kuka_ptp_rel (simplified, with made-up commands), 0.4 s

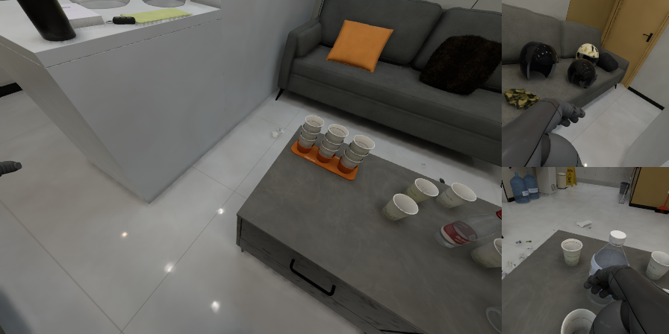R joints 107 107 -98 89 43 -66 140, 357 -806 603, 40 -32 -86, -62 -78 0, 86, tips 15 -4 125, 21 97 125, 4 97 125, -12 98 122, -28 98 106. L joints 7 146 35 143 -101 98 28, 500 321 824, 80 22 -56, 27 -96 0, 96, tips 15 12 123, 21 -106 124, 4 -106 125, -13 -107 122, -28 -104 102. Torso joints 21. Base. Camera 325 -17 1032, 62 -14 -77, -14 -99 7

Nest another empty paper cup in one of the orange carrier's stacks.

R: PTP_REL {A1 -1.91, A2 -1.98, A3 -4.03, A4 -1.91, A5 -0.98, A6 3.92, A7 4.80}
